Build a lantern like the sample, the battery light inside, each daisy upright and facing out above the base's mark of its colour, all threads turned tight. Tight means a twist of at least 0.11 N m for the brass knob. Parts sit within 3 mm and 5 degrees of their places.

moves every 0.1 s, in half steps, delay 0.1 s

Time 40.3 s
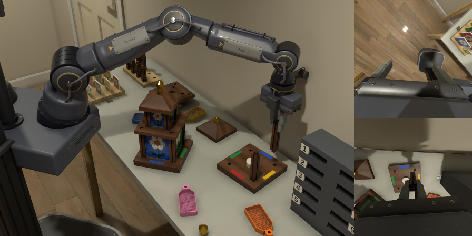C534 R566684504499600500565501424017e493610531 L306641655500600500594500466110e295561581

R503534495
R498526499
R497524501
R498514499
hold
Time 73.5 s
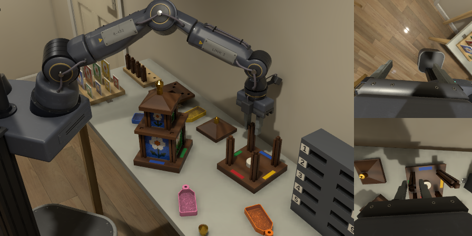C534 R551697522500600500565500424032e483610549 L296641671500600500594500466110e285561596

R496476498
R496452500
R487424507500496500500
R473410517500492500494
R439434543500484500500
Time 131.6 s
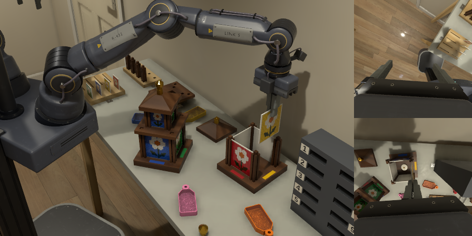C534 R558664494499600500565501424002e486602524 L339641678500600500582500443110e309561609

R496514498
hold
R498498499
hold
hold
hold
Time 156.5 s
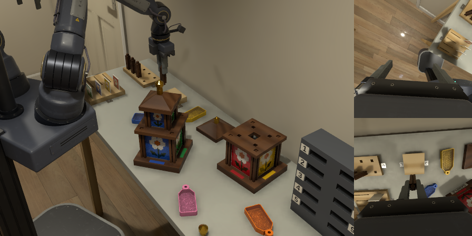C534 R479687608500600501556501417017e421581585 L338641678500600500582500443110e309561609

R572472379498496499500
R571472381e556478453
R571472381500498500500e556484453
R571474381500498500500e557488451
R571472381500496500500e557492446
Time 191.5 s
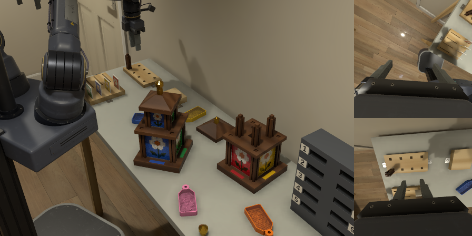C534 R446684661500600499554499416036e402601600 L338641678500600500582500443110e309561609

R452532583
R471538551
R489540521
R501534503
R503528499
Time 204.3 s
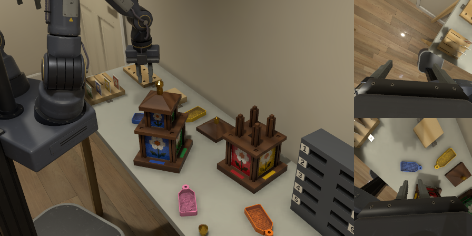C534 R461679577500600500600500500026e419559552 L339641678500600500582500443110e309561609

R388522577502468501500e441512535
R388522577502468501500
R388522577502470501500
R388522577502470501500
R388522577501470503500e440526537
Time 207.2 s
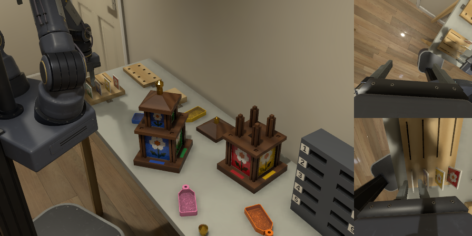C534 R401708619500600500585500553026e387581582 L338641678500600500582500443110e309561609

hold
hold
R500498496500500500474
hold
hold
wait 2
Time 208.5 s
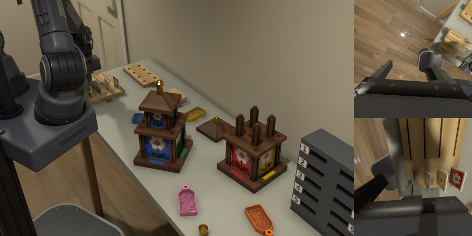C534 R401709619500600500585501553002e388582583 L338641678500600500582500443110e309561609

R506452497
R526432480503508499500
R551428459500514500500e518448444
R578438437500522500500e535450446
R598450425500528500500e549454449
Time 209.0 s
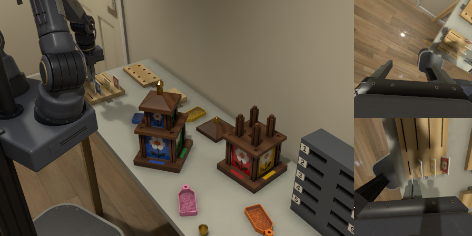C534 R408695614500600501588500548002e390573574 L338641678500600500582500443110e309561609

R607458416500532500500
R611458413498532499500
R608460414498530499500
R611458413498532499500e549472449
R610460415498532499500e544478451
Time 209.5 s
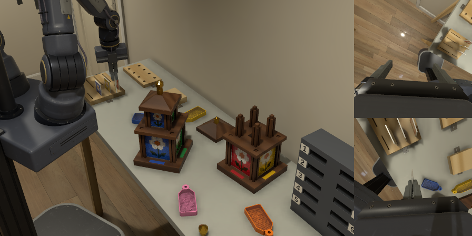C534 R435685593499600501598501522002e405562560 L338641678500600500582500443110e309561609

R609460417498530499500e541482451
R610458415498530499500e543486452
R611458413499532497500e540488458
R612458414499532497500e539492464
R612458414498532499500e540498471
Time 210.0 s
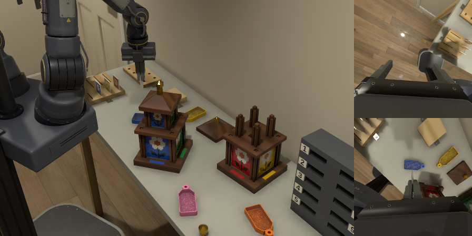C534 R463674572499600501600501494002e416558547 L339641678500600500582500443110e309561609

R610458418498530499500e541502478
R609458417498530499500e544504485
R610456415499532497500e548506489
R610458415501532498500e552512495
R607460416500532500500e559518504
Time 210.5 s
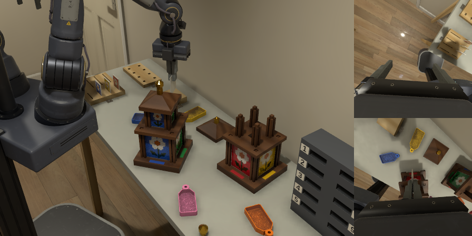C534 R491664551500600501594500467002e428558541 L339641678500600500582500443110e309561609

R609460417498530499500e565524509
R609458417498530499500e571528515
R607458416501530498500e578536516
R605460415501532498500
R604460417501532498500
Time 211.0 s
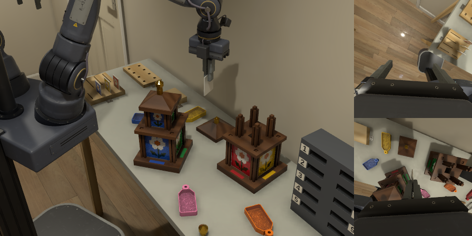C534 R522652527500600501580501440002e450567543 L339641678500600500582500443110e309561609

R603460418498530499500
R598466420498528499500
R577494439501522498500
R552522457501516498500
R522532480e530532500
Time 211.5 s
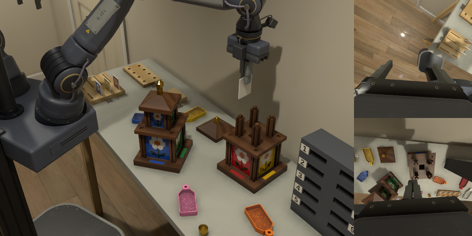C534 R542648512499600501566501425002e468580539 L339641678500600500582500443110e309561609

R506530492
R498526499
R496524498
R496514498
hold
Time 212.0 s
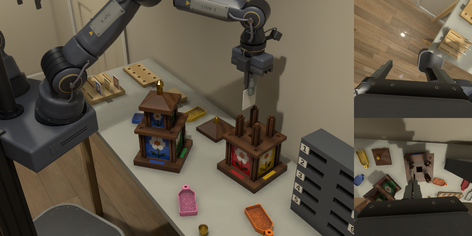C534 R544656510500600500565500424002e473585539 L339641678500600500582500443110e309561609

R498498499
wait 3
R496498500
hold
R496498500
hold
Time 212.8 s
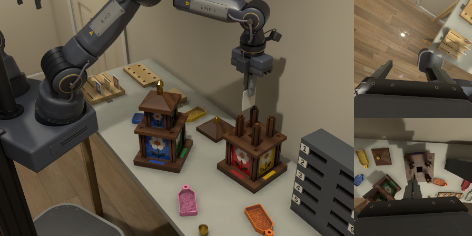C534 R544656510500600500565500424002e472584539 L339641678500600500582500443110e309561609

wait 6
R496500498
R496504498
R496508498
R496510498
R498510499
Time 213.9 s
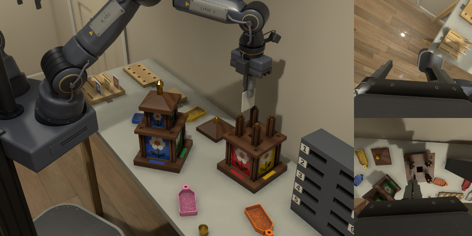C534 R543657510500600500565500424002e472585540 L339641678500600500582500443110e309561609

R498510499
R498510499
R498510499
R498510499
R498510499
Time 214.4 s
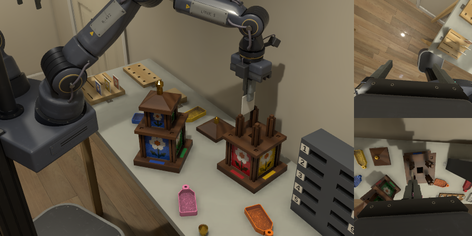C534 R544660510500600500565500424002e473585540 L339641678500600500582500443110e309561609

R496508498
R496506498
R498502499
hold
hold
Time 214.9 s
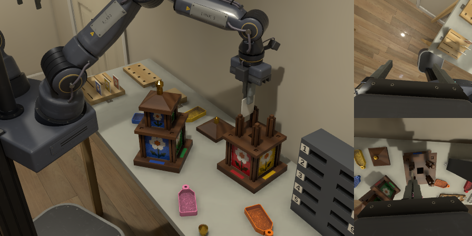C534 R544662510500600500565500424002e473586540 L339641678500600500582500443110e309561609

hold
R498516499
R498534499
R496550498
R497552501e512520511
R497544501e512518511
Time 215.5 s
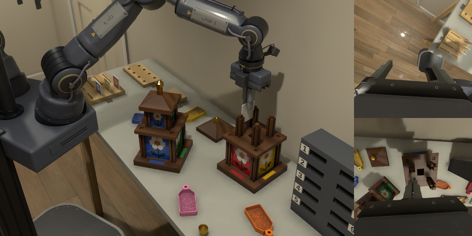C534 R544668510500600500565500424002e475588540 L339641678500600500582500443110e309561609

R498530499e510514507
R497518496
R496514498
R498508499
hold
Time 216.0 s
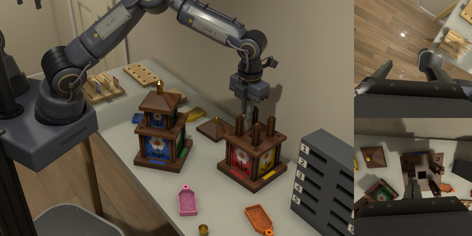C534 R543676510500600500565500424002e477591542 L339641678500600500582500443110e309561609

hold
R498500499500498500514
hold
hold
hold
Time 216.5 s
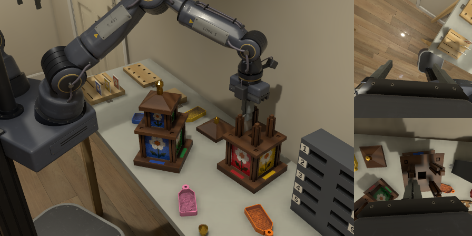C534 R543677510500600500566500424007e477591542 L339641678500600500582500443110e309561609

hold
hold
hold
hold
R498474499
R495452502
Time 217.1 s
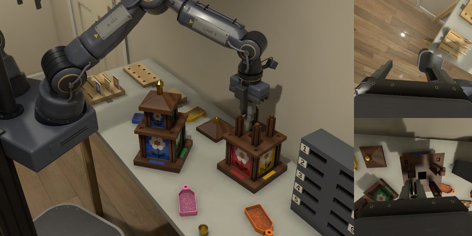C534 R543677510500600500565500424016e477591542 L339641678500600500582500443110e309561609

R477436518501494498500
R454442537500486500510
R425468562500478500500e428434530
R401500582500472500500e417434534
R389520591500468500500e411438528
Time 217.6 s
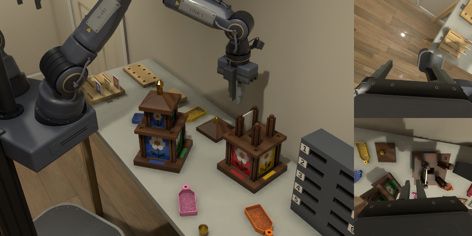C534 R533666519500600500573500432018e467580544 L339641678500600500582500443110e309561609

R390522589500466500500e415444517
R393520589500468500500e418452509
R392520590499468502500e425460506
R389522591499468502500e427468505
R389522591499466502500e431474507
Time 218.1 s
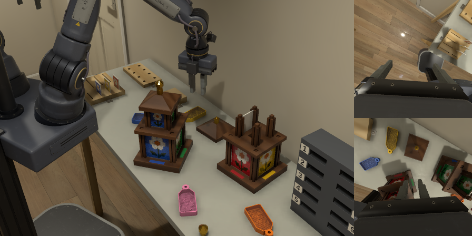C534 R503672545500600500591500458026e441564549 L339641678500600500582500443110e309561609

R392520590502466501500e435480509
R395520590502468501500e439486513
R393520589500468500500e443490518
R392522590500468500500e443494522
R393520589502468501500e448498527
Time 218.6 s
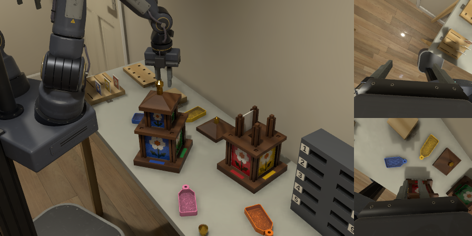C534 R478677566501600500599499484026e428561551 L339641678500600500582500443110e309561609

R394522587501468503500e449504530
R393520589502468501500e447508533
R394522587502468501500
R392520590502466501500
R394522591501468503500
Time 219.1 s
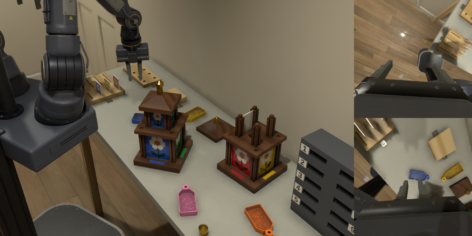C534 R448683592500600500599500516026e411563561 L338641678500600500582500443110e309561609

R394520591502468501500e442524542
R391522592502468501500e437530544
R393520589500468500500
R397522586501468503500
R407528578502470501500
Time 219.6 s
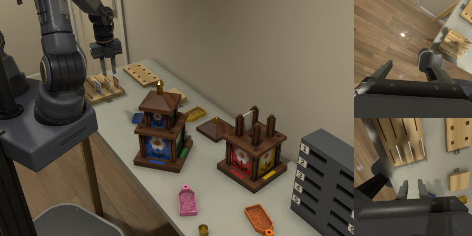C534 R423689613501600500592500540026e398568570 L338641678500600500582500443110e309561609

R424536564502476501500e463540541
R454542541502486501500e475538539
R482542518501494503500
R498536504
R501528498
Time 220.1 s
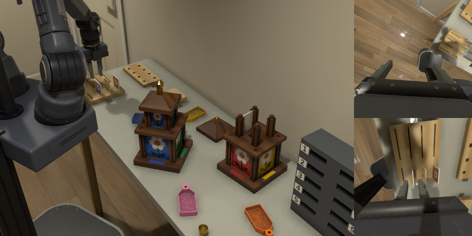C534 R410699625500600500585500553026e390578580 L338641678500600500582500443110e309561609

R501516498
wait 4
R502498496
hold
R504498497
hold
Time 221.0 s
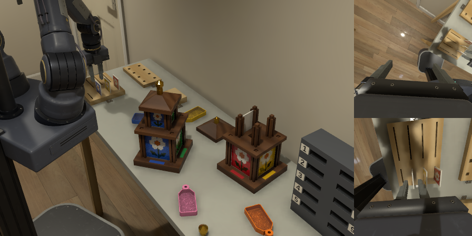C534 R410701625499600500585500553026e392580582 L338641678500600500582500443110e309561609

hold
hold
R500514496501500498500
R500530496
R500536496
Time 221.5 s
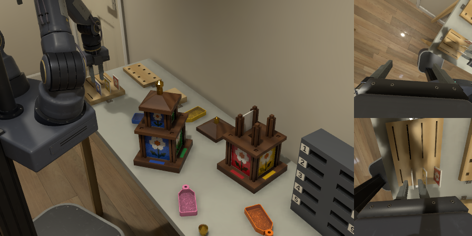C534 R410703624500600500585500553026e391580582 L338641678500600500582500443110e309561609

R501530498
R501518498
hold
hold
R502498496500500500474
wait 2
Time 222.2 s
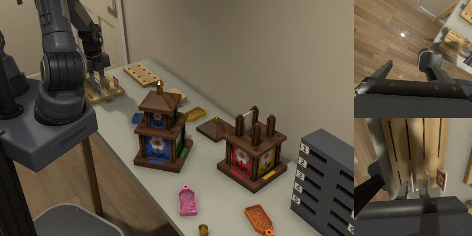C534 R410709625500600500585500553026e392584586 L338641678500600500582500443110e309561609

hold
hold
hold
hold
hold
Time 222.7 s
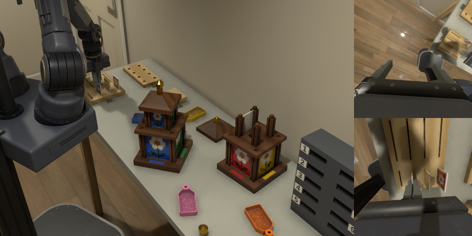C534 R410709624500600500585500553002e393584586 L338641678500600500582500443110e309561609

R503476499
R506452497503502499500
R529432479503516499500e498456456
R554426456501532498500
R582434432500548500500
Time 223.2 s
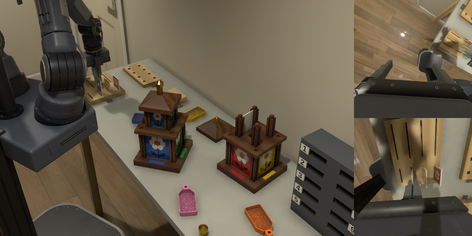C534 R414699622500600501588500547002e393576578 L338641678500600500582500443110e309561609

R601450419500558500500
R609460412498564499500e538466461
R609460412498564499500e534472466
R611458409498566499500e535476467
R610460411500566500500e538480470
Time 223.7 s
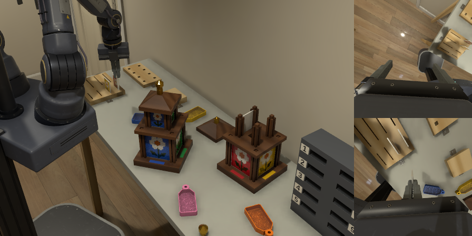C534 R436688604500600500600500502002e402567569 L339641678500600500582500443110e309561609

R611460411500566500500e538486475
R612460410498566499500e539488482
R610460411498564499500e540494489
R611458411498564499500
R611460413498564499500
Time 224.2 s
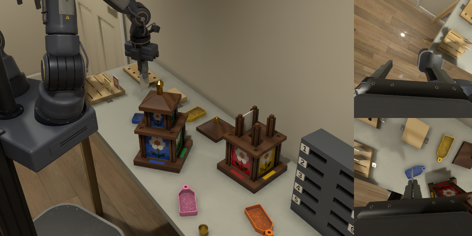C534 R464677581500600500584500446002e412563562 L339641678500600500582500443110e309561609

R611458411498566499500
R610460411499566497500e561514509
R610458411499564497500e566518512
R610460411500564500500e576524510
R612458410500566500500e585530506
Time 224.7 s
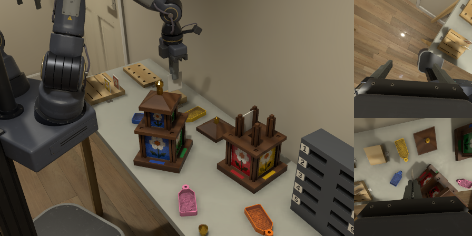C534 R495666557500600500536500407002e431567563 L339641678500600500582500443110e309561609

R609460412500564500500e588536501
R609460412499564497500e593540494
R607460411499564497500e598546485
R610460411500566500500e602552474
R606460413500564500500e603560461
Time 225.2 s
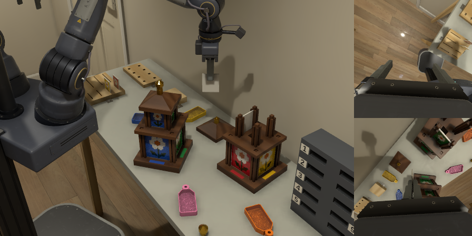C534 R521657536500600499484499401002e450575562 L339641678500600500582500443110e309561609

R610458411501566498500e606566444
R603462414499562497500e599568432
R598464420499558497500e592572415
R579488435501546498500e574568419
R554516453501532498500
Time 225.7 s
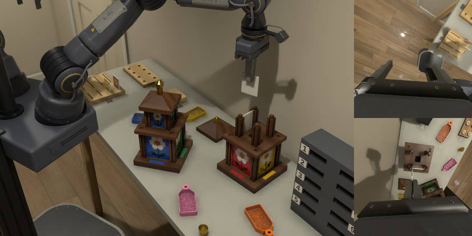C534 R548647515499600499435499424002e476592546 L339641678500600500582500443110e309561609

R529532475501518498500
R512532490
R501528498
R497526501
R496516500
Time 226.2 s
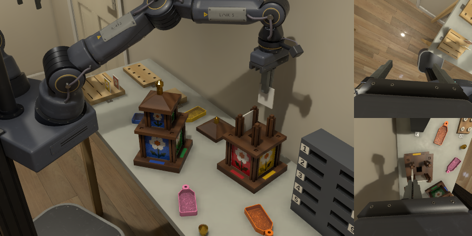C534 R555654509499600500424499436002e484601539 L339641678500600500582500443110e309561609

hold
hold
hold
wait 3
R496498500
hold
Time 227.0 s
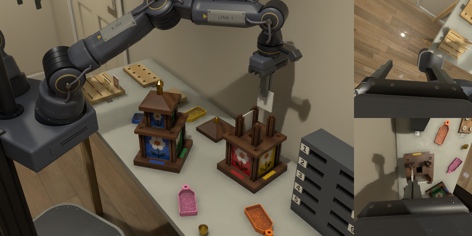C534 R555656509500600500424499435002e483601540 L339641678500600500582500443110e309561609

R497496501
hold
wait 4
R496500500
R496502500500502500500
R497504501
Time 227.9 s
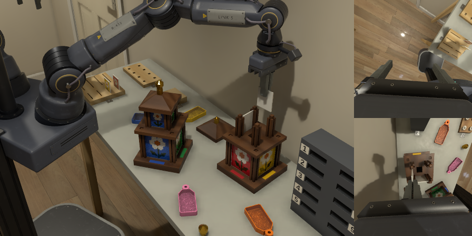C534 R555656509500600500424499435002e483600540 L339641678500600500582500443110e309561609

R497506501
R497508501
R497510501
R498510499
R496510498
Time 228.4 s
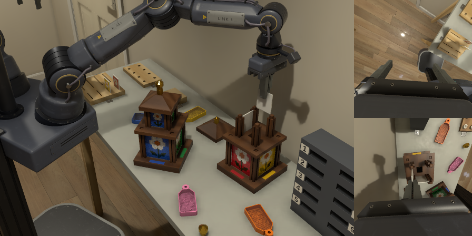C534 R555658509500600500423499436002e483601541 L339641678500600500582500443110e309561609

R496510498
R497510501
R498510499
R498508499
R496506498
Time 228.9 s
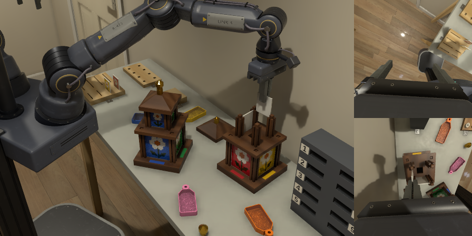C534 R555661509499600500423499436002e484602541 L339641678500600500582500443110e309561609

hold
hold
R498498499
hold
R498508499
R498524499
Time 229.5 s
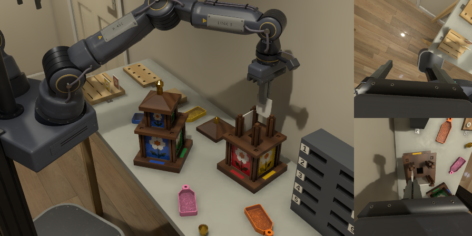C534 R555662509499600500423499436002e484602542 L339641678500600500582500443110e309561609

R498540499
R496550498e506522514
R496548498
R498538499
R498524499
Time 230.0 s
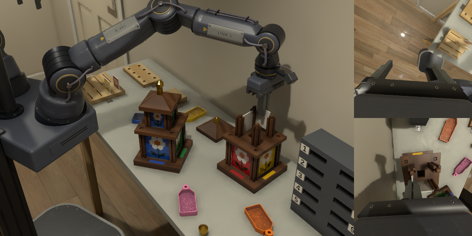C534 R555673509500600500423499436002e485606544 L339641678500600500582500443110e309561609

R496516498
R498508499
R498504499
hold
hold
R498498499
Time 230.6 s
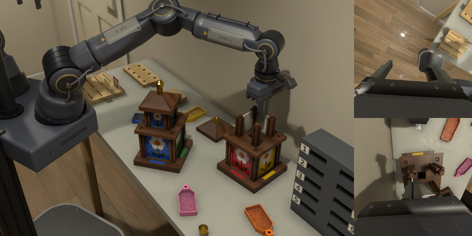C534 R555676509499600500423499436002e486608544 L339641678500600500582500443110e309561609

hold
hold
hold
R498498499500500500514
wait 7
R498476499
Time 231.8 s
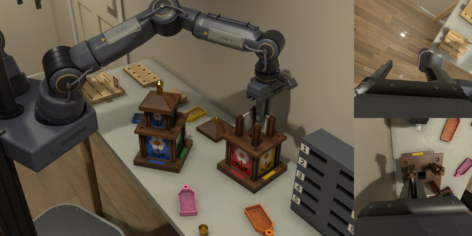C534 R555677509499600500423499436016e486608544 L339641678500600500582500443110e309561609

R492454503
R474438520
R448444543500502500510
R421468569e432436582
R399500585500504500500e419440595
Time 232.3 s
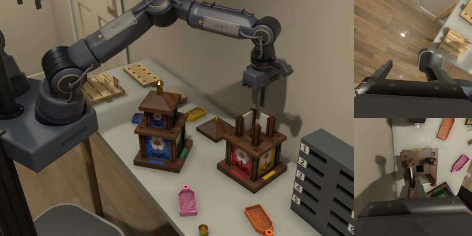C534 R550667513500600500423499436016e481599548 L339641678500600500582500443110e309561609

R389518596e407446596
R388520593500504500500e405454583
R388522593e402462575
R390522594500502500500e399470569
R389522596499504502500e395478563
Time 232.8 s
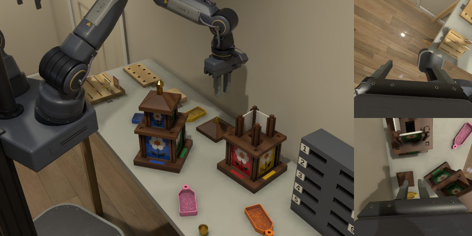C534 R524670536500600500421500438026e458586570 L339641678500600500582500443110e309560609

R390522594e394486557
R390522594500502500500e392492552
R391520592502502501500e388496546
R391520592502504501500e388504538
R392522595
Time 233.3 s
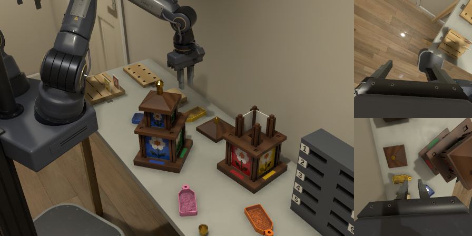C534 R496676561501600500420500440026e430582584 L339641678500600500582500443110e309560609

R392522595500504500500
R390522594e383520518
R392520590e385526512
R391522592501502503500e390530504
R393522593502504501500e396532496
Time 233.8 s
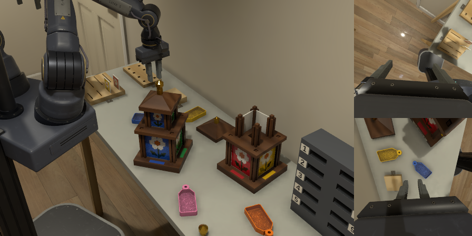C534 R468681586501600499418500443026e399586590 L338641678500600500582500443110e309560609

R393522593502504501500e402534489
R390520594e405536487
R391522592502502501500e418538484
R393522593502504501500e427540485
R396522592e438542486
